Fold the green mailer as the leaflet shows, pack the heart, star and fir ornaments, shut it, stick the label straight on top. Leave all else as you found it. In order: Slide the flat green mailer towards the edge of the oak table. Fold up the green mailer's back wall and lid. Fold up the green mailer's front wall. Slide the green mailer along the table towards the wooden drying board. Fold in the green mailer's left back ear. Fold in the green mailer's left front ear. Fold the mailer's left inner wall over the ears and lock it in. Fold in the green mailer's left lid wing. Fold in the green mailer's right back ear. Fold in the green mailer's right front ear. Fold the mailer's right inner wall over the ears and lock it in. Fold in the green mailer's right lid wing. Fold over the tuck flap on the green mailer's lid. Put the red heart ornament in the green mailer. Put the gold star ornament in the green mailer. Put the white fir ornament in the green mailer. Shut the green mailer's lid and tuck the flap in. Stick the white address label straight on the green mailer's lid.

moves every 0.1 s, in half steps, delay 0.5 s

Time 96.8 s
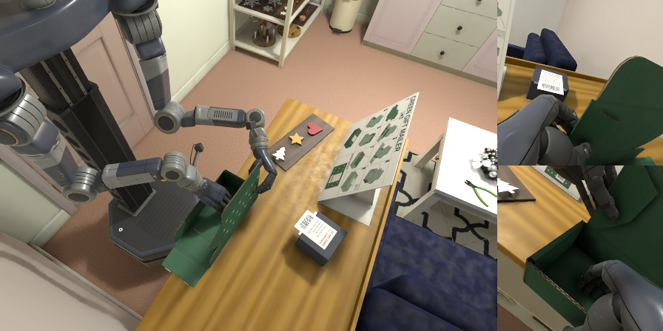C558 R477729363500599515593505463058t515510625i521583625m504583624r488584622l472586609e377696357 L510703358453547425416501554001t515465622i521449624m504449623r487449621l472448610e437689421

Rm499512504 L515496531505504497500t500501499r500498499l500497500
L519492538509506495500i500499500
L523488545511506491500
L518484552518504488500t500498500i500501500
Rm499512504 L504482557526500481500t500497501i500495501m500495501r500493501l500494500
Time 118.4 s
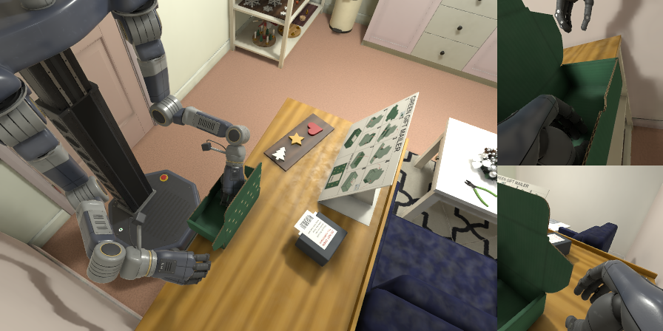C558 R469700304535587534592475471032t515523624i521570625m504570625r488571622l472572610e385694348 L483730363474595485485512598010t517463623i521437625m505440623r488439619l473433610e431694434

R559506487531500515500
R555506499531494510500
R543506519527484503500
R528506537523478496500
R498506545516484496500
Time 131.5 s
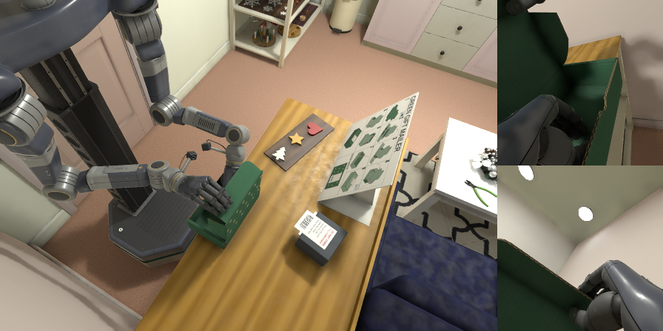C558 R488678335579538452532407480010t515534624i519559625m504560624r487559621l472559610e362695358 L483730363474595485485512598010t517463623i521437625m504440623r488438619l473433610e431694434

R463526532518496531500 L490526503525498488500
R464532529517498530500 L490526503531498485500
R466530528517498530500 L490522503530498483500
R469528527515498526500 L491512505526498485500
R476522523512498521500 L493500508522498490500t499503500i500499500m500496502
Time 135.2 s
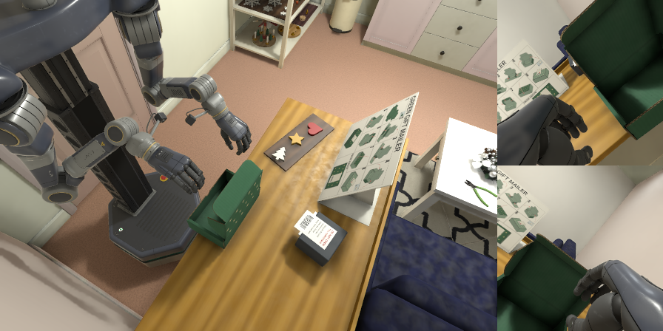C558 R465681352544587476576450458029t515525624i521569625m504569625r487569622l472572609e361695356 L493704398509599494420511559019t515470624i521435625m504436625r488435621l473433610e418695460

L507500508t500510500i500491500m500490500r500491500l500491500
L524498519500496500500t500518500i500483500m500483500r500487501l500486500
R499510503503500505500 L547498531501490502500t500524500i500476500m500477500r500481501l499477499
R504530507507500512500 L569498542502488503500t500520500i500481500m500481500r500480500l500481498
R510548510511500519500 L580500549502486503500
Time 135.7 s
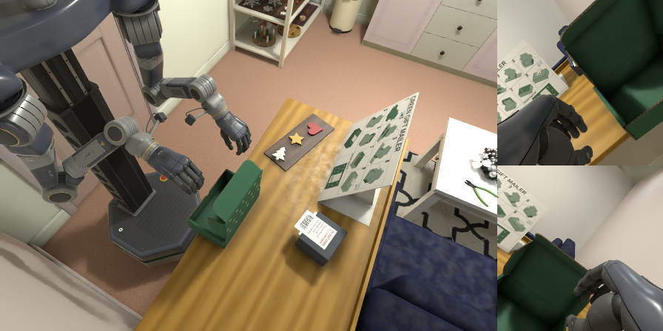C558 R465681352544587476575450457029t515525624i521569625m504569625r487569622l472572609e361695356 L493703398509599494420511559019t515470624i521435625m504436625r488435621l473433610e418695460

R512562514515498526500 L584498552501484502500r500492499
R513570515517498530500 L585498553501484502500
R512574518518500531500 L582498553501484502500
R511574515516500528500 L582496553503484501500e568476432
R509572511511500519500 L585496553503486501500
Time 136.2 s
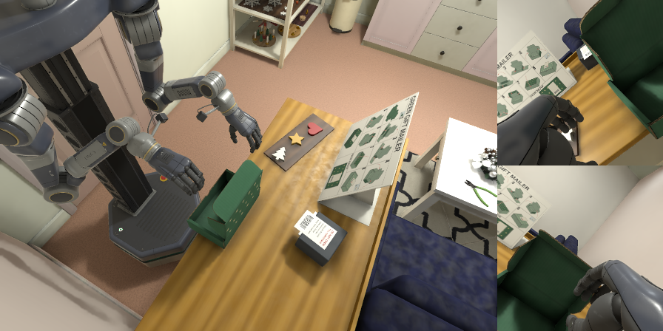C558 R465684353540589478577455456029t515525624i521569625m504569625r487569622l472572609e363695356 L504703404508600495416509554066t515493624i521412626m504413625r487415622l472410609e420696450

R504568507506500510500 L584498552501486502500
R499562503 L584498552501484502500
R497556502 L584496552503484501500
R496548500500500500500 L584496552503484501500
R497534499 L584496552503484501500
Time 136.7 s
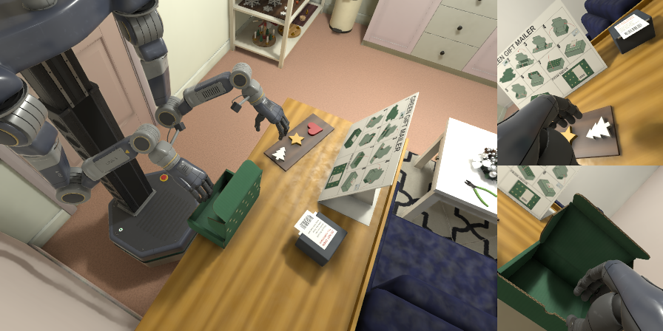C558 R468704357514599492586484452029t515525624i521569625m504569625r487569622l472572609e372696356 L527703419505600497409506541075t515499624i521408625m504408625r487407621l473407608e436693430

L584498552501484502500
L583498550501484502500
R498498501 L583496550502484499500
L573496544502486499500
L554498534502490499500e546458520
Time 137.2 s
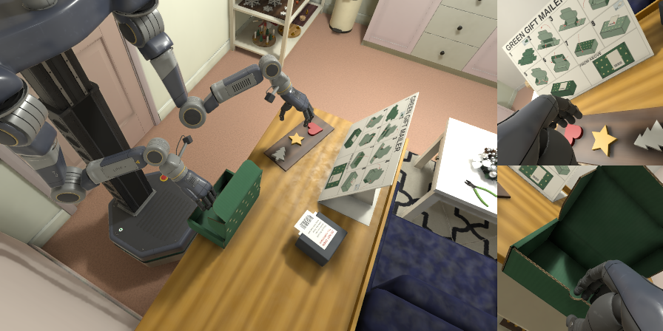C558 R468721358509599495587490452029t515525624i521569625m504569625r487569622l472572609e367696357 L551703433503600499404503528075t515499624i521408625m504408625r487407621l473407608e459682423

L531498519502492499500e526472510
L512498505
hold
hold
hold
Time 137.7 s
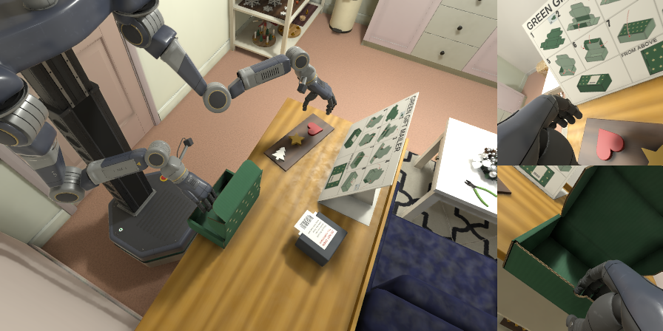C558 R469723358509599495587490452029t515525624i521569625m504569625r487569622l472572609e366696357 L574703447500600500401500514075t515499624i521408625m504408625r487407621l473407608e478669429

hold
hold
L496498497
hold
hold
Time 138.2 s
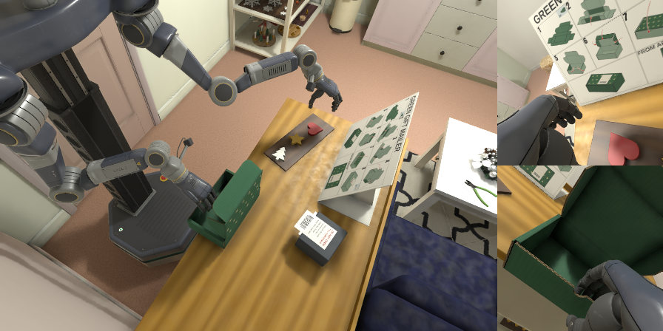C558 R468723358509599495587490452029t515525624i521569625m504569625r487569622l472572609e366696357 L579702450500600500401500511075t515499624i521408625m504408625r487407621l473407608e482665430

hold
Rt500505500i500496500m500495500r500495500l500495500 L495508496
L495520491
Ri500496500m500495500r500494500l500495500 L492536486500502500500
Rt500504500i500496500m500495500r500494500l500495500 L492546482
Ri500496500m500495500r500494500l500495500 L492554482
Rt500503500i500496500m500495500r500494500l500495500 L492558482
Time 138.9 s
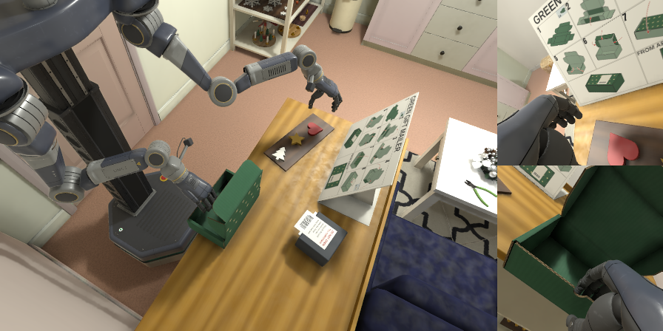C558 R469723358509599495587490452029t515525624i521569625m504569625r487569622l472572609e366696357 L579703450500600500401500511075t515499624i521408625m504408625r487407621l473407608e482666430

Rt500504500i500496500m500494500r500494500l500495500 L493554488
Rt500504500i500496500m500495500r500494500l500495500 L494546494
Rt500504500i500495500m500494500r500494500l500495500 L497534499
Rt500504500i500495500m500495499l500495500 L497524499
Rt500504500i500495500l500496500 L497518499
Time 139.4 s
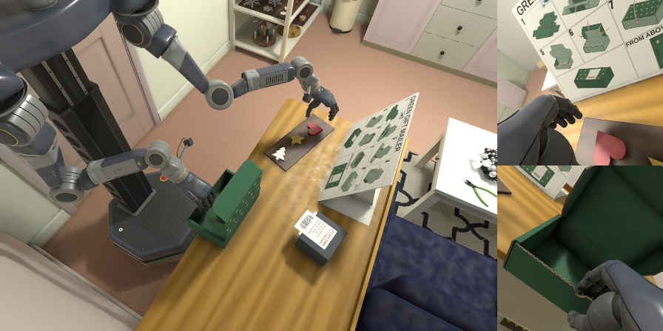C558 R469723358509599495587490452015t515531624i521563625m504561626r487560622l472563609e366696357 L578714446500600500401500511075t515499624i521408625m504408625r487407621l473407608e478669430

Rt500501500i500495500m500499500 L497514499
Rt500504498i500499499m500498499r500498499l500496500 L498508501
Rt501511496i499496498m500496498r501497499
R497500499t502518493i499493496m501495497
Rt502519492i499492496m501494497r501497499
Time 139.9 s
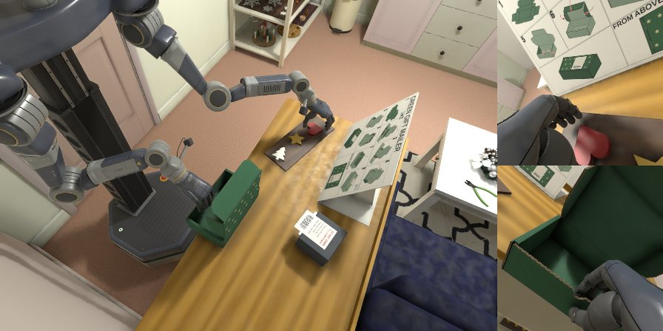C558 R469723358509599495587490452003t515537624i521556625m504553626r487552622l472556609e366696357 L577726444500600500401500511075t515499624i521408625m504408625r487407621l473407608e476672431

Rt501518493i500491496
hold
L497496499
hold
hold
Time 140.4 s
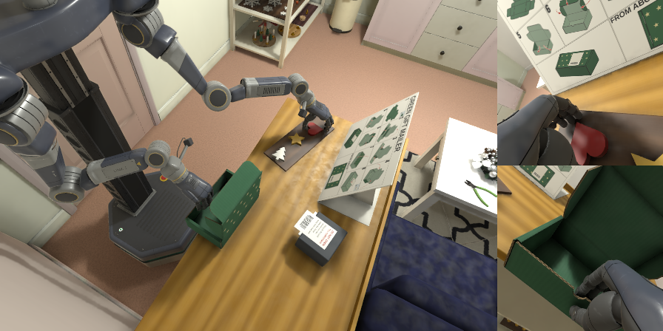C558 R469723358509599495587490452000t516539624i521553625m504552625r488550622l472551609e366696357 L577728445500600500401500511075t515499624i521408625m504408625r487407621l473407608e476672432

hold
R499498489500498500500t501516494 Lt500490500i500509500m500508500r500509500l500507502
R499498478500496500500 Lt500486500i500512500m500512500r500512500l500510502
R498498471500494500500t500515495i499491497 Lt500487500i500512500m500512500r500512500l500512501
R497500470502494499500 Lt500488500i500512500m500512500r500512500l500511500
R498500467502496499500i499492497 Lt500501500i500501500m501500500r500506500l500506500
R499498469499494498500t500515494 Lt501495500i500502500m501500500
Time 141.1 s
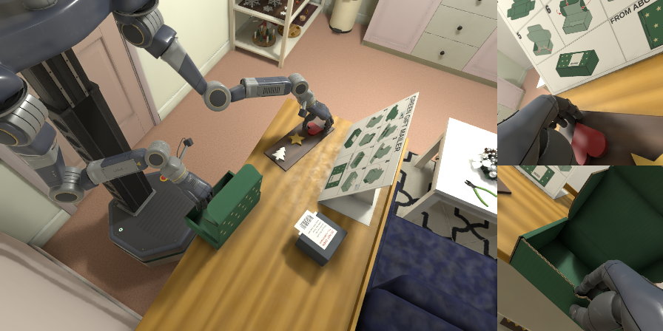C558 R468723358509599495587490452000t516540623i522554625m505551625r488550622l472550609e366696357 L577728444500600500401500511075t515499624i521408625m504408625r487407621l473407608e476672431

R499498469499494498500 Lt501487498i500504499m500501499
R499500469500494500500 Lt501483498i499507499m500504499
R499500469500494500500 Lt501486498
R499498469500496500500 Lt501485497i499511498m501509498r500504500l500504500
R496498468500496500500
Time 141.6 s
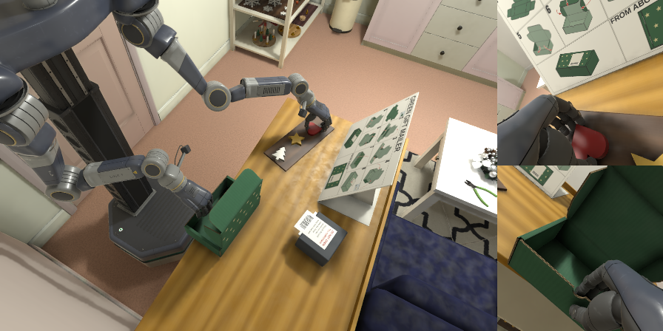C558 R469723351509600496589490456000t516539624i522553625m505551625r488550622l472550609e365695358 L577728444500600500401500511048t515486624i521423626m504422626r487424622l473423609e476672431

R498498467500494500500 Lt500485497
R499500469500494500500 Lt500484497i499510499
R500500470499494498500
R498498471499496498500
R498498476500496500500
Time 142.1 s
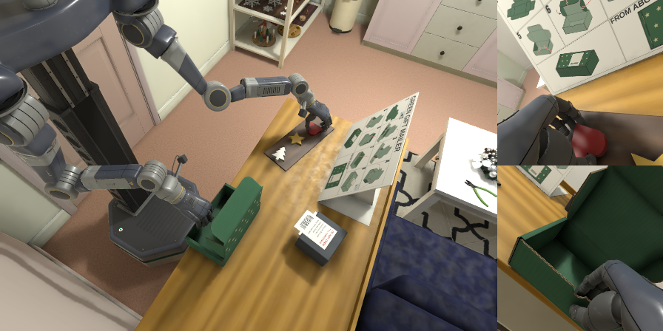C558 R469723342509600496591490461000t516540624i521553625m505551625r488550622l472550609e364695359 L577728444500600500401500511046t516482624i521422625m504421625r487425622l473424610e476672431

R497498486
hold
hold
hold
Rt500507498i499496499m500497499r500499500 L498484501
